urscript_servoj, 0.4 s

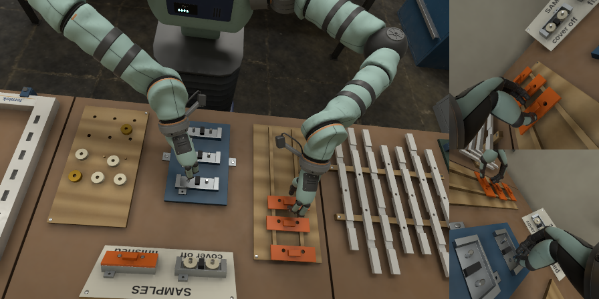R joints 126 38 -113 97 81 -45 91, 579 18 70, 5 2 -100, 92 39 5, 1, tips 13 33 104, 19 47 105, 6 47 104. L joints 84 72 -71 95 83 -68 72, 634 282 50, 0 -1 -100, -100 -3 0, 26, tips 12 -20 104, 20 -58 105, 5 -59 106. Torso joints 176. Camera 816 52 677, -44 8 -90, -5 99 11
servoj([2.1951, 0.6644, -1.9723, 1.6861, 1.4207, -0.7904, 1.5902]) # right
rq_move(251) # right
set_thumb([0.013, 0.033, 0.104]) # right
set_index([0.019, 0.047, 0.105]) # right
set_middle([0.006, 0.047, 0.104]) # right
servoj([1.4684, 1.2548, -1.2472, 1.6524, 1.4444, -1.1865, 1.2523]) # left
rq_move(173) # left
set_thumb([0.012, -0.020, 0.104]) # left
set_index([0.020, -0.058, 0.105]) # left
set_middle([0.005, -0.059, 0.106]) # left
set_torso([0.176])

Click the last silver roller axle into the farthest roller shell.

servoj([2.1457, 0.6938, -1.9601, 1.7648, 1.1320, -0.8229, 1.8267]) # right
rq_move(255) # right
set_thumb([0.013, 0.036, 0.103]) # right
set_index([0.019, 0.046, 0.104]) # right
set_middle([0.006, 0.045, 0.104]) # right
servoj([1.4689, 1.2530, -1.2476, 1.6511, 1.4444, -1.1874, 1.2528]) # left
rq_move(172) # left
set_thumb([0.012, -0.020, 0.105]) # left
set_index([0.020, -0.059, 0.105]) # left
